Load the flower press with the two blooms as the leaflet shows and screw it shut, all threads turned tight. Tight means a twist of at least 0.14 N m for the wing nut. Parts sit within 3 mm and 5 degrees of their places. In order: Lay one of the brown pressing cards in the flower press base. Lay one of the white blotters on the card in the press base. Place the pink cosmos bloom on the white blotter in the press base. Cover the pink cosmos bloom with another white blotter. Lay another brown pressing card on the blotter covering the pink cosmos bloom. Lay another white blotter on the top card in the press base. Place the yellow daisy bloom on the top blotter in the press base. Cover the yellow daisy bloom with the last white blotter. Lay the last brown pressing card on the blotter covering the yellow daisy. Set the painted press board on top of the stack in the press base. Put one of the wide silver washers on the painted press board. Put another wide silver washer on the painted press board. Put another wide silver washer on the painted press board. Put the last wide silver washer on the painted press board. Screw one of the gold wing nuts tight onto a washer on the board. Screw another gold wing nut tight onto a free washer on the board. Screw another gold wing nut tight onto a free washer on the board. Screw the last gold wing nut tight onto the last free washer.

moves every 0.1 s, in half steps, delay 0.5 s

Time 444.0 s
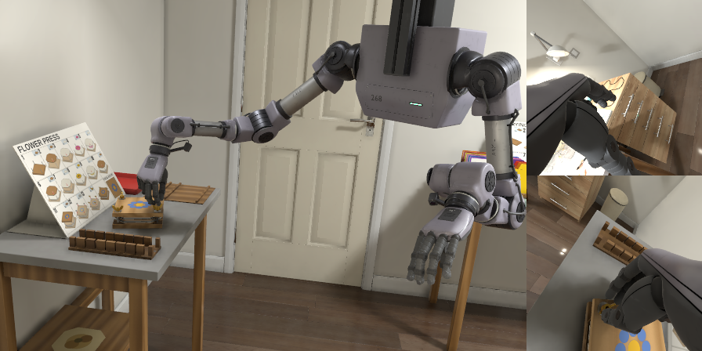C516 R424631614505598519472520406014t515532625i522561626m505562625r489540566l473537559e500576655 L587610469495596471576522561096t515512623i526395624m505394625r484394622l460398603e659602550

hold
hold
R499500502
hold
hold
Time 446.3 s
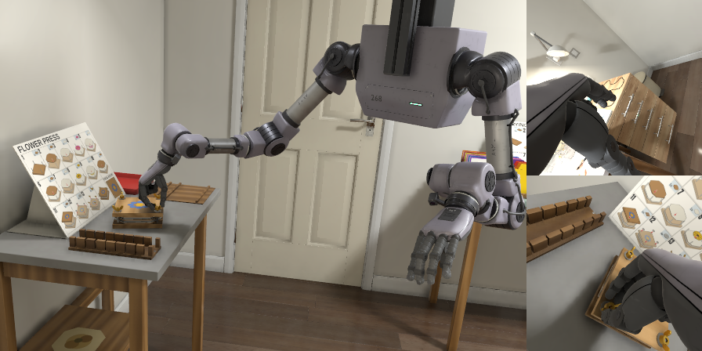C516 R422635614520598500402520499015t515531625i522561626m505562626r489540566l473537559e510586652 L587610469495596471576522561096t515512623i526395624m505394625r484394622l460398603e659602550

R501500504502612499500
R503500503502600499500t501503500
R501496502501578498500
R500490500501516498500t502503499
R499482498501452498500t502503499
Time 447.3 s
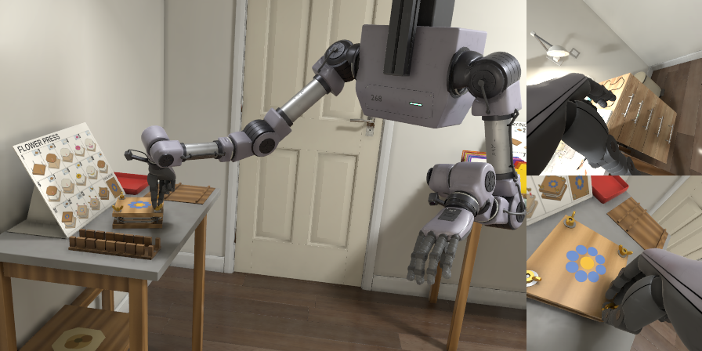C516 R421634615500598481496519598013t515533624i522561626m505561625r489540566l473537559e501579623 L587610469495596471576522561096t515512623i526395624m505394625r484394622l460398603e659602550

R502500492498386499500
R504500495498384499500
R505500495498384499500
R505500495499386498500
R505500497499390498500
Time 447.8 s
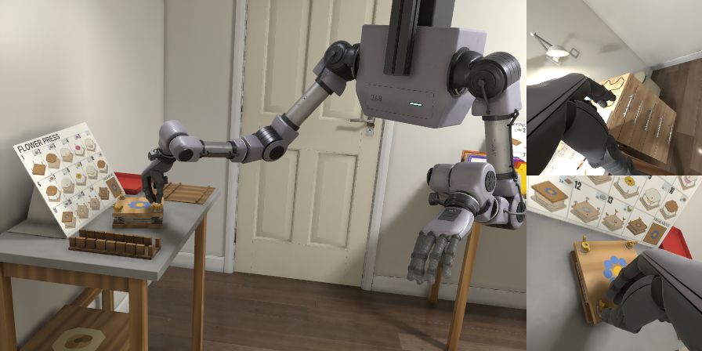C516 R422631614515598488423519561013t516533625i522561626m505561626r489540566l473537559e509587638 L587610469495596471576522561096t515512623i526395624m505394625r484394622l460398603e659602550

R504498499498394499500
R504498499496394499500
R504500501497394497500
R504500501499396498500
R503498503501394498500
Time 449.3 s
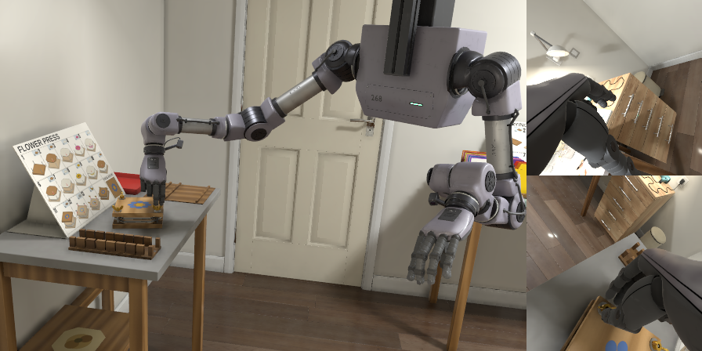C516 R424631614496598519520520404014t515532625i522561626m505561626r489540566l473537559e496573648 L587610469495596471576522561096t515512623i526395624m505394625r484394622l460398603e659602550

R496502501499600502500m500500499
R494502500499604502500
R494502500499606502500
R494502500500606500500
R493502502500610500500
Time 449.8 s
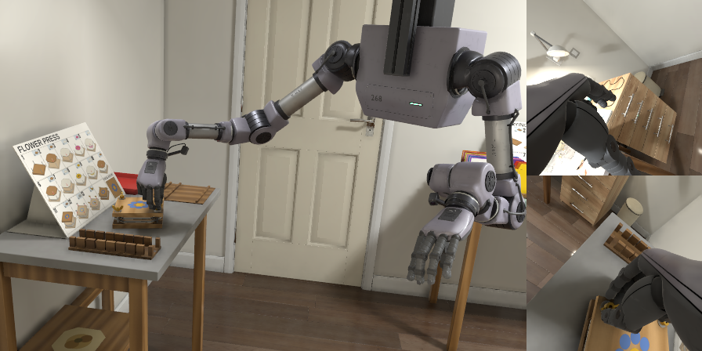C516 R424635614505598520479521404015t515532625i522561626m505561626r489540566l473537559e499576651 L587610469495596471576522561096t515512623i526395624m505394625r484394622l460398603e659602550

R495500503500614500500
R496500505501612502500
R496500505502614501500t501502499
R496500505502614501500
R498500506502614501500
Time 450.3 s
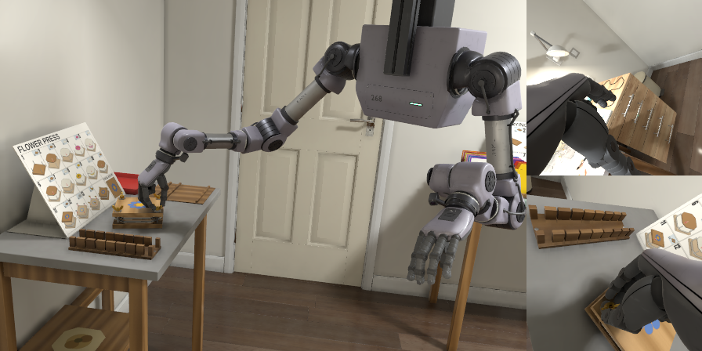C516 R423635613519598509410521461015t515532625i522561626m505562625r489540566l473537559e508583656 L587610469495596471576522561096t515512623i526395624m505394625r484394622l460398603e659602550

R498500506502614501500m500498500
R500500506502614501500
R501500504502610501500
R503500505500600500500t501503500
R501496502500578500500t502503499
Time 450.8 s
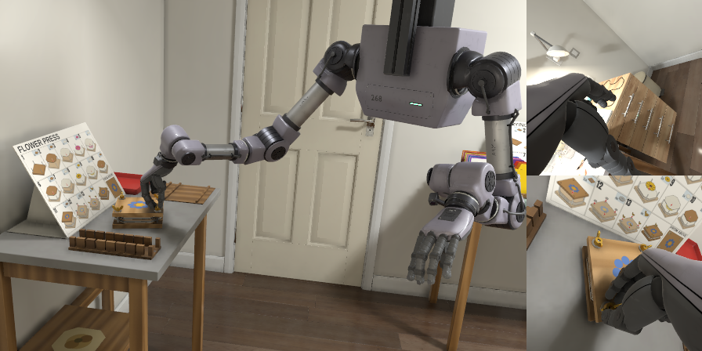C516 R422635614517598489419520556016t515531625i522561626m505562625r489540566l473537559e510588641 L587610469495596471576522561096t515512623i526395624m505394625r484394622l460398603e659602550

R500490500501516498500t502504499
R497482497501452498500m500501500
R499482498501408498500
R499484496501390498500t500499501
R500490494499388498500t499498501
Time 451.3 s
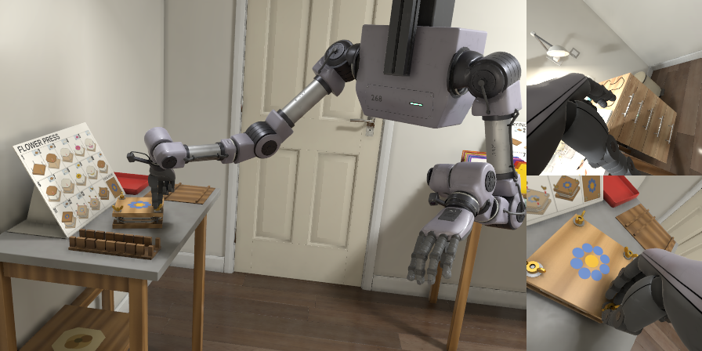C516 R422635615500598481498519598015t514531625i522561626m505561625r489540566l473537559e502581624 L587610469495596471576522561096t515512623i526395624m505394625r484394622l460398603e659602550

R498496493498386499500
R502500494498386499500
R504502495498386499500
R504500495498386499500
R504500495498388499500
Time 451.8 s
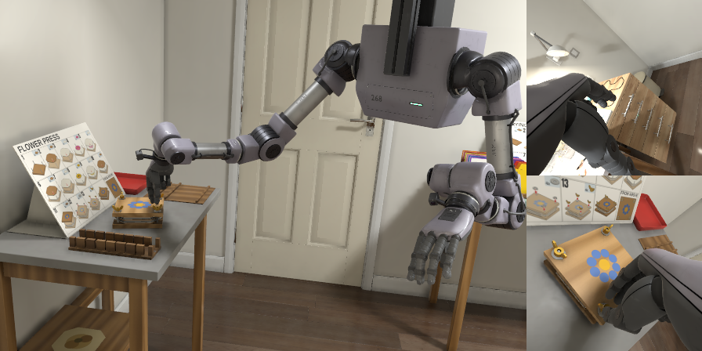C516 R422631614511598485446519582012t516534624i522561626m505562625r489540566l473537559e505585631 L587610469495596471576522561096t515512623i526395624m505394625r484394622l460398603e659602550

R504500495499390498500
R505500497499390498500
R505498497499392498500
R506500500497394497500
R506500502497396497500
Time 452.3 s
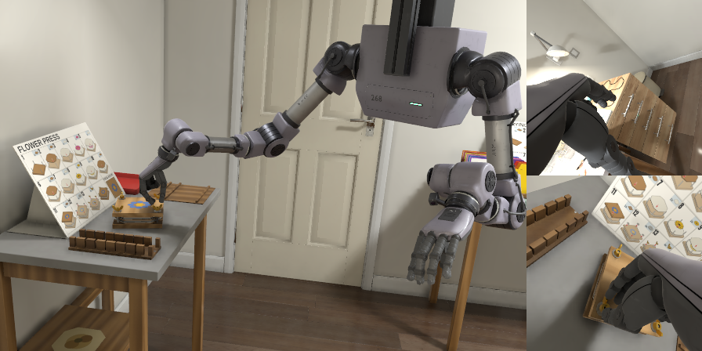C516 R423631614520598502402520496014t515533624i522561626m505562625r489540566l473537559e510586650 L587610469495596471576522561096t515512623i526395624m505394625r484394622l460398603e659602550

R503498503498398499500
R503498503498396499500
R504498501499402498500
R504498501499436498500
R502500499
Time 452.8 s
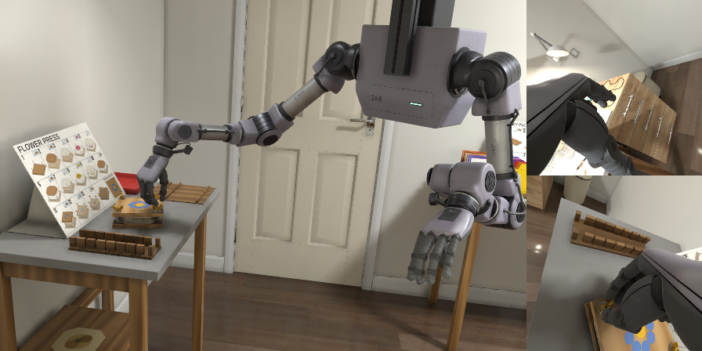C516 R424631614511598519448521417014t515533624i522561626m505562625r489540566l473537559e505579658 L587610469495596471576522561096t515512623i526395624m505394625r484394622l460398603e659602550

hold
R500500500500500500500
hold
R500502500
R499514502500508500500
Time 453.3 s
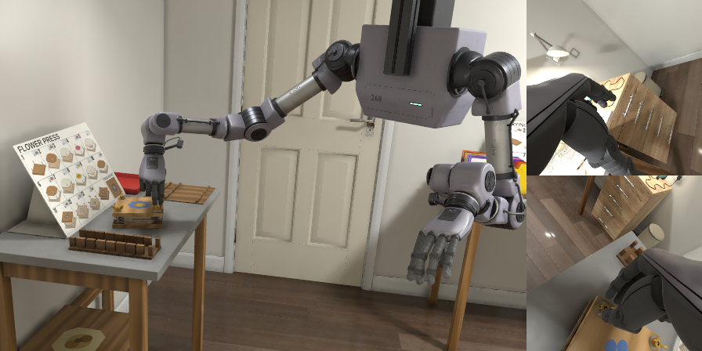C516 R424631614496598520519520404014t515533624i522561626m505562625r489540566l473537559e496573648 L587610469495596471576522561096t515512623i526395624m505394625r484394622l460398603e659602550

R498524499500522500500
R499524498500550500500
R497514497500576500500
R496506499500594500500
R494502498499602502500
R494502498499604502500m500499500
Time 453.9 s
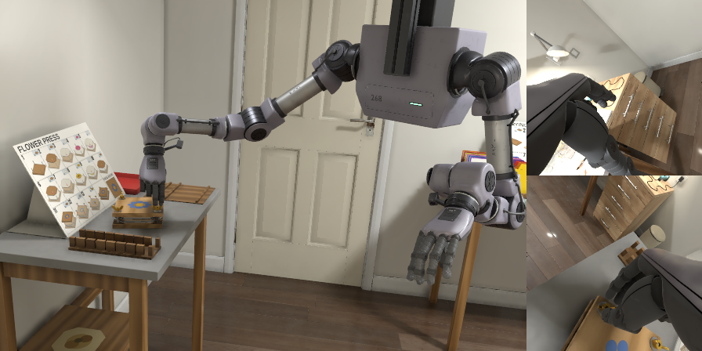C516 R424632614496598520518520404014t515533624i522561626m505562625r489540566l473537559e496573648 L587610469495596471576522561096t515512623i526395624m505394625r484394622l460398603e659602550

R494502500499604502500
R494500500500608500500
R496500501500610500500
R495500503500612500500
R495502505502614501500t501501499m500498499
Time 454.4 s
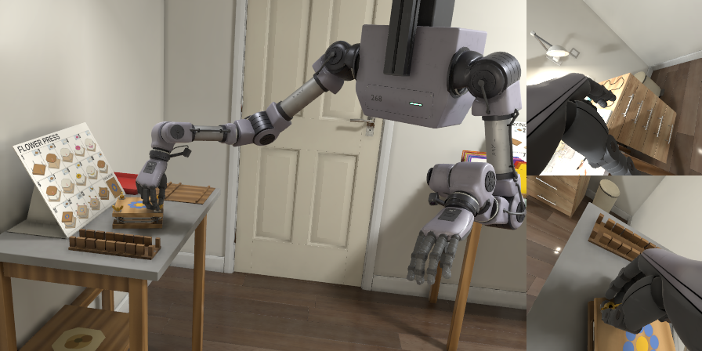C516 R424635614510598518454521413015t515532625i522561626m505562625r489540566l473537559e503579656 L587610469495596471576522561096t515512623i526395624m505394625r484394622l460398603e659602550

R495502505502616501500
R497500503502614501500t501502499
R498500506500614500500
R498500506500616500500t502503500
R501500504502616499500
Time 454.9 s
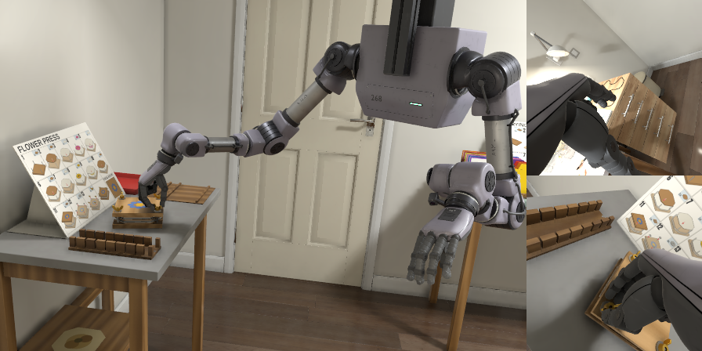C516 R423635613520598502403520487015t514531625i522561626m505562626r489540566l473537559e510586652 L587610469495596471576522561096t515512623i526395624m505394625r484394622l460398603e659602550

R501498504502614499500
R501498502501600498500t502504499m500501500
R503496503500578500500
R500490500501518498500
R498482499501454498500
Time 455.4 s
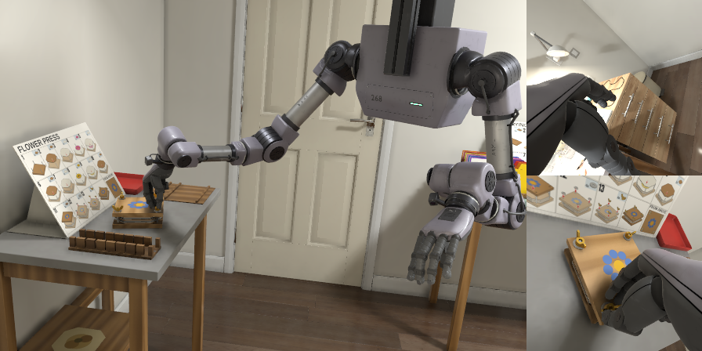C516 R422635614512598484439520576015t514531624i522561626m505561625r489540566l473537559e508587635 L587610469495596471576522561096t515512623i526395624m505394625r484394622l460398603e659602550

R497480497501410498500
R499484496501392498500t500499500
R500492494500390500500t499498501
R500496494498388499500
R502500494498388499500
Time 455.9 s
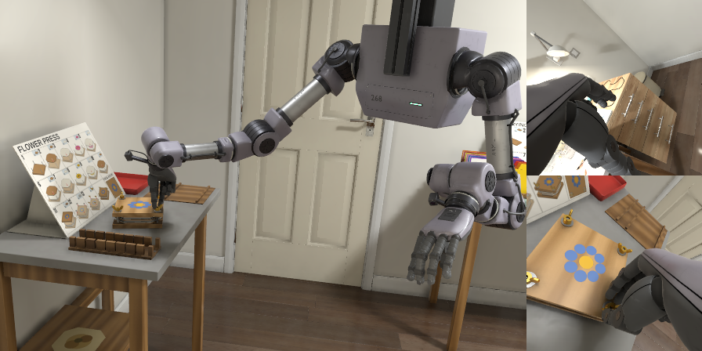C516 R422635615498598480505520598014t515532624i522561626m505561625r489540566l473537559e501580623 L587610469495596471576522561096t515512623i526395624m505394625r484394622l460398603e659602550

R502500492498386499500
R504500493498386499500
R505500495498386499500
R505500497498388499500
R505500497498390499500
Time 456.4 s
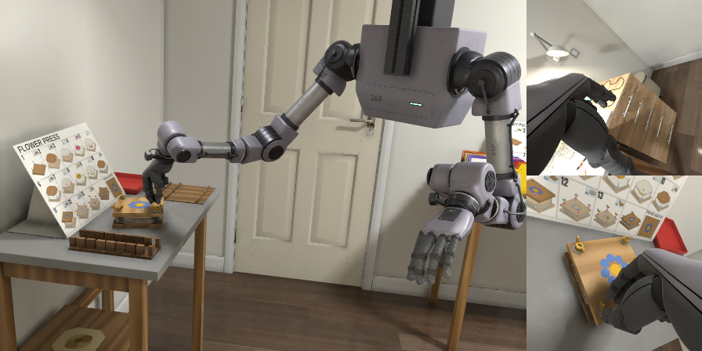C516 R422631614515598488424520562014t515532624i522561626m505562625r489540566l473537559e508587638 L587610469495596471576522561096t515512623i526395624m505394625r484394622l460398603e659602550

R505500497498392499500
R504500499499394498500
R504498501499398498500
R506498502499396498500
R505500504499396498500
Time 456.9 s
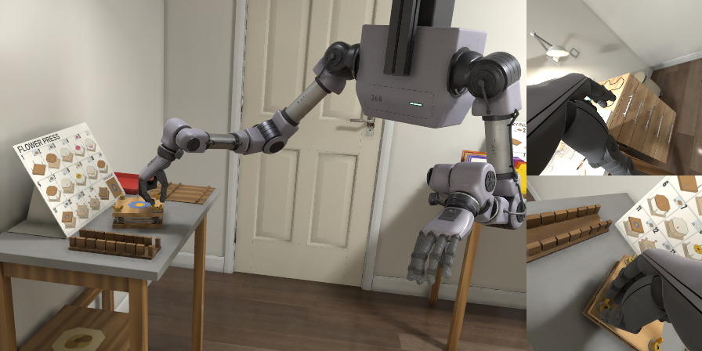C516 R423631613519598508407520468014t515532625i522561626m505562625r489540566l473537559e509584655 L587610469495596471576522561096t515512623i526395624m505394625r484394622l460398603e659602550

R505500504498400499500
R502498501498436499500
hold
hold
hold
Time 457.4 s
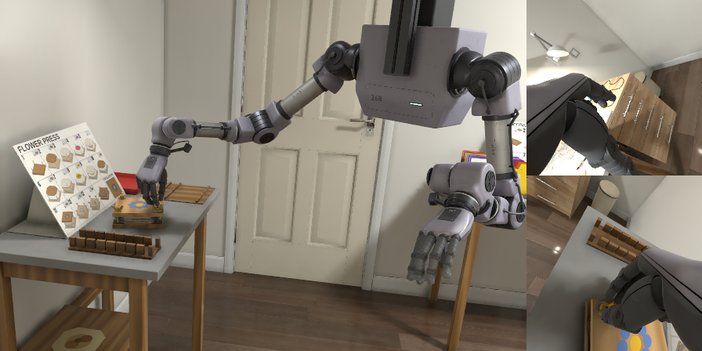C516 R424631614506598520472521406014t515532625i522561626m505562625r489540566l473537559e501576656 L587610469495596471576522561096t515512623i526395624m505394625r484394622l460398603e659602550

R500514500502510501500
R500526500502524501500
R502524501501550498500
R499512498500576500500
R494506498499592502500
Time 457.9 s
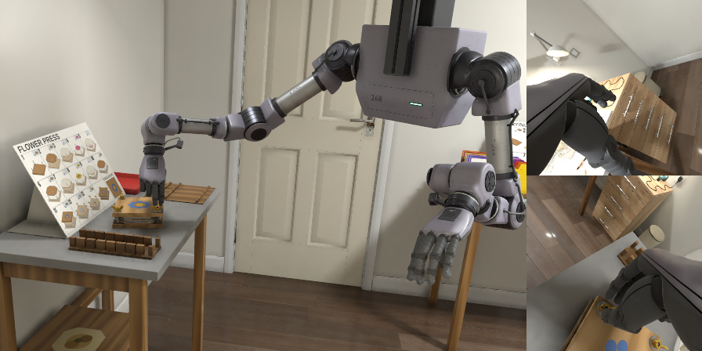C516 R424631614496598519518520404014t515532625i522561626m505562625r489540566l473537559e496573648 L587610469495596471576522561096t515512623i526395624m505394625r484394622l460398603e659602550

R494504498499598502500
R494500500500602500500
R494500500500604500500m500499501
R494500500499608502500
R495502503501612502500
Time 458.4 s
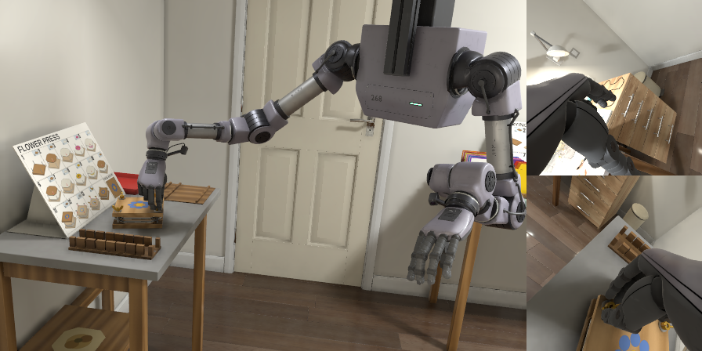C516 R424635614504598521485521403015t515532625i522561626m505562625r489540566l473537559e500576652 L587610469495596471576522561096t515512623i526395624m505394625r484394622l460398603e659602550

R495502505502614501500m500498500
R495502505500616500500
R496502505500614500500m500498499
R498500506502614501500
R498500506502612501500
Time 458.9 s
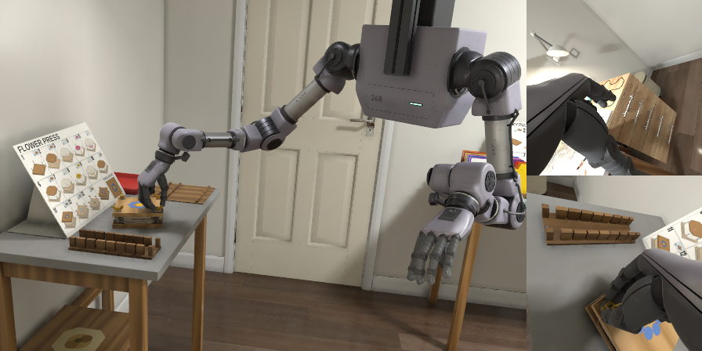C516 R423635613517598512420521444015t515532625i522561626m505562626r489540566l473537559e508583656 L587610469495596471576522561096t515512623i526395624m505394625r484394622l460398603e659602550

R500500506502614501500t500501499
R502500507502612501500
R503500505502610501500t501502499
R503500503502600501500
R501498502501578498500t501503500
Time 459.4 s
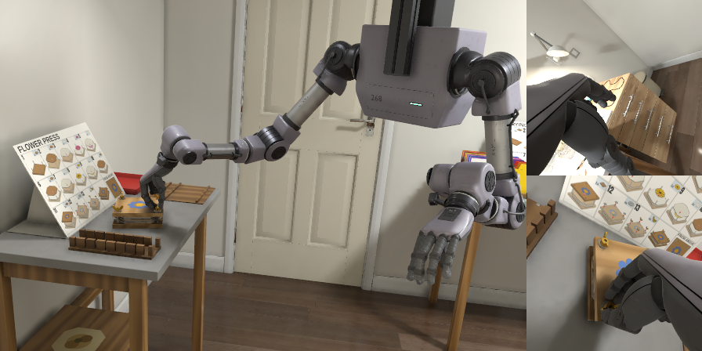C516 R422635614518598490414520547015t515531625i522561626m505561626r489540566l473537559e510588641 L587610469495596471576522561096t515512623i526395624m505394625r484394622l460398603e659602550

R500490500501514498500
R496480499500452500500
R499482498500408500500
R499486496500394500500t500499500m500501500
R498490493500386500500
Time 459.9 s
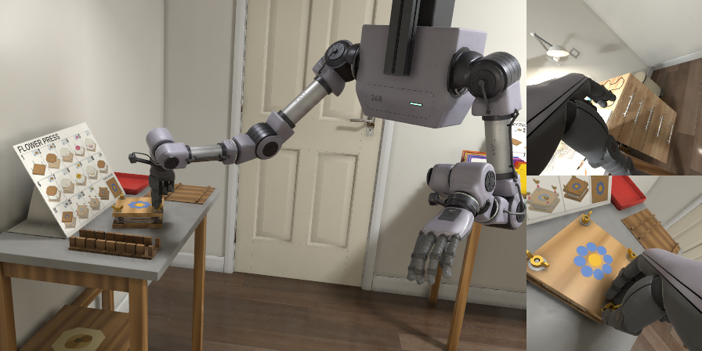C516 R422636615503598481484520597015t514531624i522561626m505561625r489540566l473537559e502581624 L587610469495596471576522561096t515512623i526395624m505394625r484394622l460398603e659602550

R500496494498386499500
R502500494499386498500
R502500494498388499500
R502498494498386499500
R504500495498386499500
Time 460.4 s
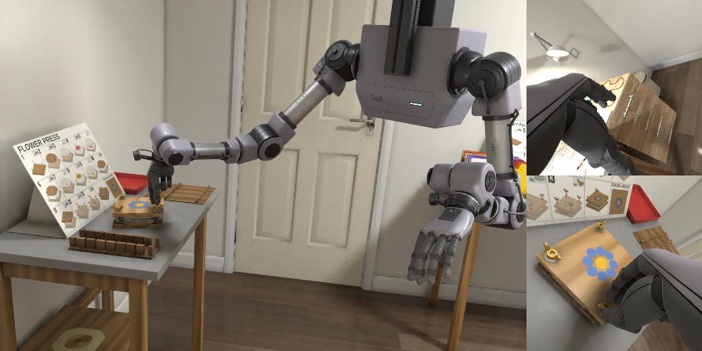C516 R422632615509598483455519587012t515534624i522561626m505560625r489540566l473537559e506585631 L587610469495596471576522561096t515512623i526395624m505394625r484394622l460398603e659602550

R505500495498388499500
R505500497498390499500
R506500500498392499500
R504498499496396499500
R504498501497398497500
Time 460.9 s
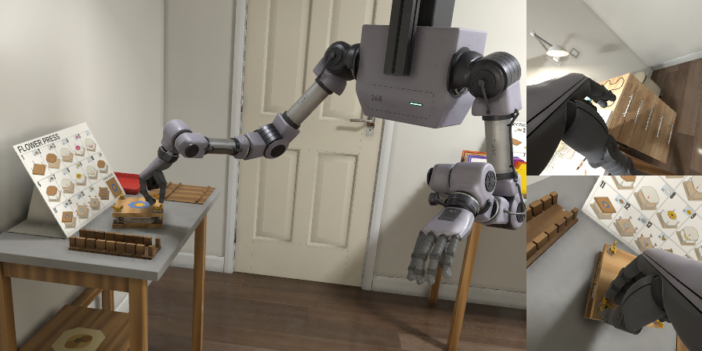C516 R423631614520598500402520507014t515532624i522561626m505561625r489540566l473537559e510586649 L587610469495596471576522561096t515512623i526395624m505394625r484394622l460398603e659602550

R505498504499396498500
R505500504499394498500
R503500503498400499500
R502498499498434499500
hold
